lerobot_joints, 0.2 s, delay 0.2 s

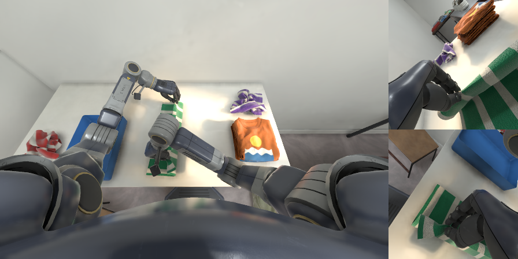R joints -38 27 -26 100 19 -106 -14, 251 127 103, -3 -31 -95, 8 95 -31, 0, tips 15 31 124, 21 47 124, 4 45 124, -13 47 122, -27 49 109. L joints 27 53 -47 54 -91 86 93, 558 101 104, 5 -29 -96, 10 95 -28, 0, tips 16 -39 125, 21 -54 126, 5 -50 127, -13 -47 122, -28 -49 109. Torso joints 604. Base. Head 0 62. Camera 98 1 646, 47 0 -88, 0 -100 0
{"right_j1.pos": -38.1, "right_j2.pos": 27.3, "right_j3.pos": -25.7, "right_j4.pos": 100.5, "right_j5.pos": 19.4, "right_j6.pos": -106.0, "right_j7.pos": -13.7, "right_grip.pos": 0, "right_thumb_x.pos": 14.5, "right_thumb_y.pos": 30.7, "right_thumb_z.pos": 123.7, "right_index_x.pos": 20.7, "right_index_y.pos": 46.8, "right_index_z.pos": 124.4, "right_middle_x.pos": 4.4, "right_middle_y.pos": 45.5, "right_middle_z.pos": 124.4, "right_ring_x.pos": -12.6, "right_ring_y.pos": 47.1, "right_ring_z.pos": 121.9, "right_little_x.pos": -27.2, "right_little_y.pos": 49.4, "right_little_z.pos": 109.5, "left_j1.pos": 27.0, "left_j2.pos": 52.8, "left_j3.pos": -47.2, "left_j4.pos": 53.8, "left_j5.pos": -91.0, "left_j6.pos": 86.0, "left_j7.pos": 92.6, "left_grip.pos": 0, "left_thumb_x.pos": 16.0, "left_thumb_y.pos": -39.4, "left_thumb_z.pos": 124.7, "left_index_x.pos": 21.1, "left_index_y.pos": -53.7, "left_index_z.pos": 126.4, "left_middle_x.pos": 5.4, "left_middle_y.pos": -50.0, "left_middle_z.pos": 126.5, "left_ring_x.pos": -12.7, "left_ring_y.pos": -46.7, "left_ring_z.pos": 122.0, "left_little_x.pos": -27.6, "left_little_y.pos": -48.9, "left_little_z.pos": 109.5, "t1.pos": 604.1, "forward.pos": 0.0, "left.pos": 0.0, "turn_left.pos": 0.0, "pan.pos": -0.1, "tilt.pos": 61.9}

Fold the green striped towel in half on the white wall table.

{"right_j1.pos": -44.1, "right_j2.pos": 35.3, "right_j3.pos": -26.8, "right_j4.pos": 86.6, "right_j5.pos": 19.6, "right_j6.pos": -103.6, "right_j7.pos": -9.9, "right_grip.pos": 0, "right_thumb_x.pos": 19.4, "right_thumb_y.pos": 66.3, "right_thumb_z.pos": 107.6, "right_index_x.pos": 18.6, "right_index_y.pos": 27.4, "right_index_z.pos": 113.9, "right_middle_x.pos": 5.1, "right_middle_y.pos": 36.7, "right_middle_z.pos": 119.1, "right_ring_x.pos": -12.6, "right_ring_y.pos": 47.8, "right_ring_z.pos": 121.8, "right_little_x.pos": -27.2, "right_little_y.pos": 49.4, "right_little_z.pos": 109.5, "left_j1.pos": 30.2, "left_j2.pos": 52.9, "left_j3.pos": -45.1, "left_j4.pos": 46.0, "left_j5.pos": -87.0, "left_j6.pos": 90.1, "left_j7.pos": 82.1, "left_grip.pos": 0, "left_thumb_x.pos": 20.0, "left_thumb_y.pos": -78.1, "left_thumb_z.pos": 103.7, "left_index_x.pos": 19.3, "left_index_y.pos": -30.2, "left_index_z.pos": 114.8, "left_middle_x.pos": 4.9, "left_middle_y.pos": -36.6, "left_middle_z.pos": 118.8, "left_ring_x.pos": -12.7, "left_ring_y.pos": -47.1, "left_ring_z.pos": 122.0, "left_little_x.pos": -27.7, "left_little_y.pos": -49.4, "left_little_z.pos": 109.5, "t1.pos": 604.1, "forward.pos": -0.1, "left.pos": -0.1, "turn_left.pos": 0.0, "pan.pos": -0.1, "tilt.pos": 61.9}
